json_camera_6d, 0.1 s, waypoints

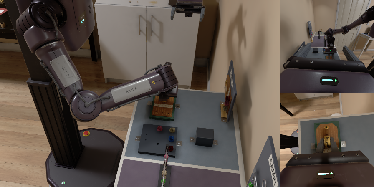R 105 10 1251, 10 28 96, 99 10 -13, 21. L 194 -320 1198, -24 70 -67, -97 -12 23, 110. Camera 893, -2 -74 -67
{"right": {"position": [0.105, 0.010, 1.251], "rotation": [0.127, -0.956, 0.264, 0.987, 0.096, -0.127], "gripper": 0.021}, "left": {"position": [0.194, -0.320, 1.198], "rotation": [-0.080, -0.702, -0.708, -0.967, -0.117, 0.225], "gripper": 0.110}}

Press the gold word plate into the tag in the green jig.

{"right": {"position": [0.107, 0.005, 1.258], "rotation": [0.139, -0.956, 0.257, 0.984, 0.106, -0.141], "gripper": 0.000}, "left": {"position": [0.194, -0.320, 1.198], "rotation": [-0.081, -0.701, -0.708, -0.967, -0.116, 0.226], "gripper": 0.110}}
